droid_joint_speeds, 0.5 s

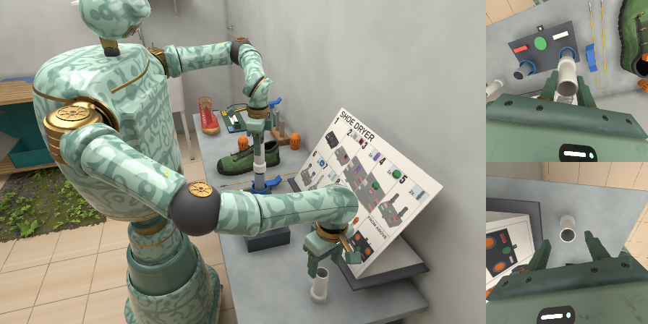R joints 80 32 -93 58 -121 90 -124, 577 -276 140, -1 1 -100, -82 -58 0, 66. L joints 96 27 -97 109 121 -101 101, 407 79 259, 1 0 -100, 20 98 0, 34. Torso joints 411. Base. Camera 443 -743 772, -9 82 -57, 100 8 -5

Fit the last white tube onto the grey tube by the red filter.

[-0.19, -0.10, 0.02, -0.20, 0.01, -0.22, 0.02, 0.58, -0.06, -0.03, -0.03, -0.04, -0.05, 0.02, -0.02, 0.78, 0.000, 0.000, 0.000, 0.000]
